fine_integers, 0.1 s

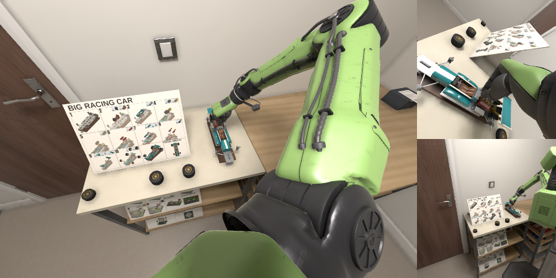R 470 -395 112, 15 -9 -98, 43 90 -1, 0, tips 14 39 125, 17 50 125, 6 44 67, -10 41 59. Base. Head -38 52. Camera 109 -46 627, 49 -38 -79, -61 -79 0
46973,-39513,11184,6504,29007,-789,0,1424,3913,12489,1726,4960,12512,608,4391,6655,-1009,4145,5862,0,0,0,-6619,9086

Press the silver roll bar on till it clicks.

46974,-39540,11764,6510,29018,-791,56,1524,4613,12289,1727,4660,12412,608,4330,7052,-1011,4110,6263,-4,0,0,-6615,9086
